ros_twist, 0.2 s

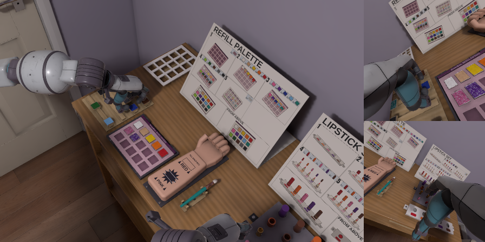R 626 -299 181, 0 0 -100, 100 0 0, 119, tips 21 -14 152, 30 130 154, 6 130 155. L 718 309 29, -1 0 -100, -100 -8 1, 17, tips 24 -32 133, 25 -85 135, 9 -54 92. Camera 402 -493 1083, 33 49 -81, 83 -55 0

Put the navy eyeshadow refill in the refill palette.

right_twist: {linear: {x: 0.000, y: 0.000, z: 0.000}, angular: {x: 0.00, y: 0.00, z: 0.00}}
right_gripper: {position: 0.119}
right_thumb: {thumb_x: 0.000, thumb_y: 0.000, thumb_z: 0.000}
right_index: {index_x: 0.000, index_y: 0.000, index_z: 0.000}
right_middle: {middle_x: 0.000, middle_y: 0.000, middle_z: 0.000}
left_twist: {linear: {x: -0.012, y: -0.010, z: -0.039}, angular: {x: -0.05, y: -0.01, z: 0.00}}
left_gripper: {position: 0.017}
left_thumb: {thumb_x: 0.000, thumb_y: 0.000, thumb_z: 0.000}
left_index: {index_x: 0.000, index_y: 0.000, index_z: 0.000}
left_middle: {middle_x: -0.005, middle_y: 0.000, middle_z: 0.004}
